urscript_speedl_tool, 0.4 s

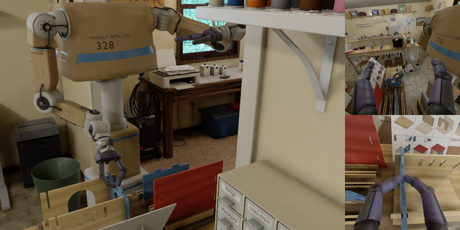R -195 626 999, 36 55 -75, -90 -3 -44, 0, tips 0 -7 145, 0 8 146. L 52 176 1267, -90 13 -41, -41 5 91, 126, tips 0 75 146, 0 -74 147. Base. Camera 777, 0 35 94, 100 0 0

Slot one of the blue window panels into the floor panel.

speedl(in_tool([-0.003, 0.001, 0.001, 0.00, 0.00, 0.00]), a=5) # right
rq_move(255) # right
set_thumb([0.000, -0.028, 0.020]) # right
set_index([0.000, 0.041, 0.036]) # right
speedl(in_tool([0.000, 0.001, 0.000, 0.00, 0.00, 0.00]), a=5) # left
rq_move(0) # left
set_thumb([0.000, 0.000, 0.000]) # left
set_index([0.000, 0.000, 0.000]) # left
set_base([0.000, 0.000, 0.000])
